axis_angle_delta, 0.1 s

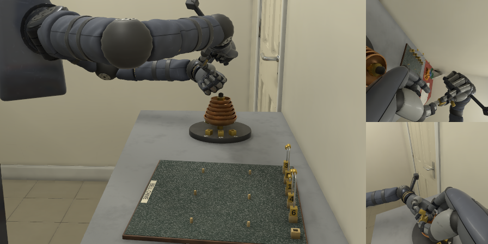R 470 -235 242, -9 71 -69, 93 31 19, 2, tips 16 35 124, 17 58 126, 7 45 63, -10 43 56, -22 41 51. L 502 -197 209, -65 -60 45, -36 78 52, 12, tips 15 -28 124, 16 -65 125, 6 -44 74, -10 -40 66, -21 -39 59. Base. Camera -248 -1460 491, 45 85 -29, 88 -47 0

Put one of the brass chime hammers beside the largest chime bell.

right position: 0.0 -0.1 -0.1; rotation: 0.76 -0.12 -0.65 0.2; gripper: 0.0; thumb: 0.2 1.4 -0.5; index: 0.1 -1.5 -0.5; middle: 0.0 0.0 0.0; ring: 0.0 -0.1 0.0; little: 0.1 -0.1 0.0
left position: -0.5 -0.6 0.4; rotation: 0.24 -0.16 0.96 0.2; gripper: 1.2; thumb: 0.0 0.0 0.0; index: 0.0 0.0 0.0; middle: 0.0 0.0 0.0; ring: 0.0 0.0 0.0; little: 0.0 0.0 0.0
base: 0.0 0.0 0.0
